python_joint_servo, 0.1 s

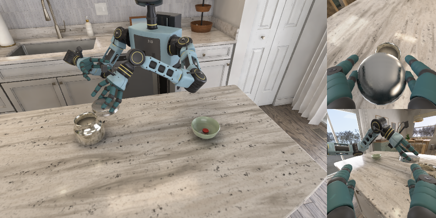R joints 31 19 -9 106 -79 78 -132, 477 -38 181, 5 100 -7, 100 -5 -5, 112, tips 19 -66 131, 19 66 131, -19 66 131, -19 -66 131. L joints 67 41 -44 98 -125 75 -68, 645 173 164, 72 -27 -64, -35 -94 -1, 92, tips 19 54 131, 19 -54 131, -19 -56 131, -19 57 131. Torso joints 647. Camera 1033 726 592, -66 -45 -60, -55 84 -2
right.servo_j([0.546, 0.326, -0.155, 1.846, -1.377, 1.357, -2.308])
right.gripper.move(0.112)
right.move_thumb(0.019, -0.066, 0.131)
right.move_index(0.019, 0.066, 0.131)
right.move_middle(-0.019, 0.066, 0.131)
right.move_ring(-0.019, -0.066, 0.131)
left.servo_j([1.173, 0.717, -0.771, 1.715, -2.184, 1.313, -1.186])
left.gripper.move(0.092)
left.move_thumb(0.019, 0.054, 0.131)
left.move_index(0.019, -0.054, 0.131)
left.move_middle(-0.019, -0.056, 0.131)
left.move_ring(-0.019, 0.057, 0.131)
torso.move(0.647)

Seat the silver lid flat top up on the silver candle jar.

left.servo_j([1.179, 0.707, -0.774, 1.703, -2.187, 1.312, -1.189])
left.move_index(0.019, -0.054, 0.132)
left.move_middle(-0.019, -0.010, 0.128)
left.move_ring(-0.019, 0.011, 0.128)
